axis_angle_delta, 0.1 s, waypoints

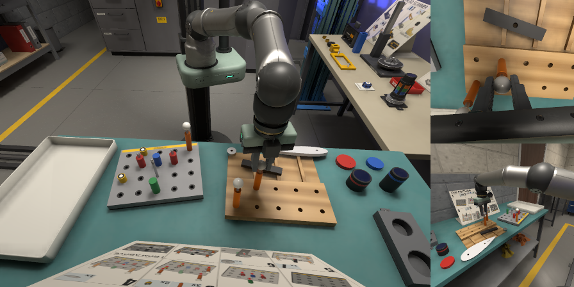R 748 -10 124, 0 1 -100, 19 98 1, 23. Base. Camera 1044 -209 538, -69 19 -70, 27 96 -1

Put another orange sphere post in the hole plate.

position: -0.1 -0.2 3.2; rotation: 0.04 -0.12 0.99 0.5; gripper: 0.0
base: 0.0 0.0 0.0
